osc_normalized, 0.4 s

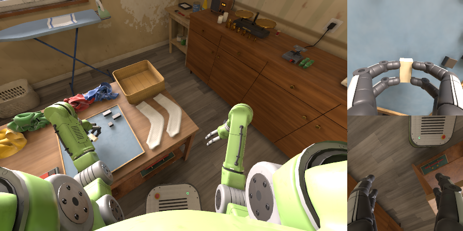R 359 -285 71, 0 0 -100, 0 100 0, 126, tips 18 -74 147, 18 74 147, -18 74 147, -18 -74 147. L 438 432 53, 1 0 -100, 80 -60 1, 21, tips 18 20 130, 18 -17 130, -18 -18 130, -18 19 130. Base. Camera 103 -5 741, 55 -4 -84, -8 -100 0

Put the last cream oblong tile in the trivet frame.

[0.000, 0.000, 0.000, 0.000, 0.000, 0.000, -1.00, 0.000, 0.000, 0.000, 0.000, 0.000, 0.000, 0.000, 0.000, 0.000, 0.000, 0.000, 0.000, -0.507, 0.307, 0.009, 0.001, 0.001, 0.403, 0.91, 0.000, -0.007, -0.003, 0.000, 0.000, 0.000, 0.000, 0.000, 0.000, 0.000, 0.000, 0.000, 0.000, 0.000, 0.000]
